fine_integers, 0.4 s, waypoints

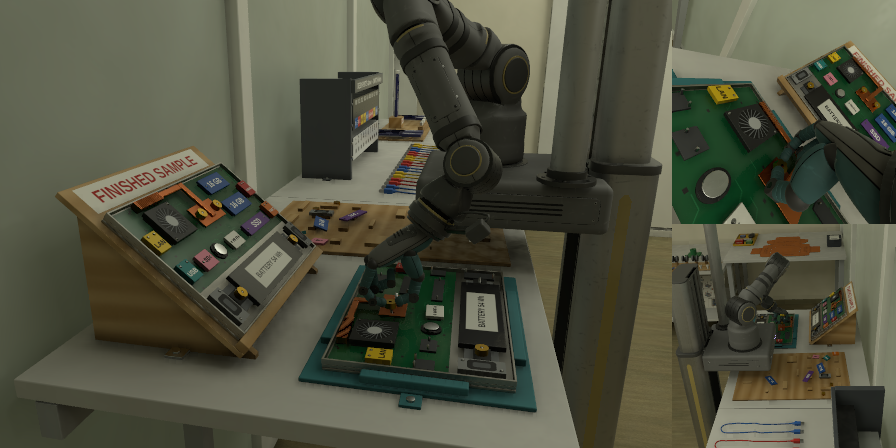R 184 408 790, -1 2 -100, 97 26 0, 4, tips 16 27 90, 16 50 92, 6 37 53. Base. Camera 91 1098 1124, 22 -93 -30, -97 -23 -1
18433,40765,79016,-18976,-24798,-254,439,1602,2654,9020,1606,4958,9163,569,3748,5303,0,0,0

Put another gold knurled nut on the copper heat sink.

18373,40747,79161,-18901,-24918,-205,0,1522,3456,8740,1730,3967,8606,571,3753,5299,-44,2,0
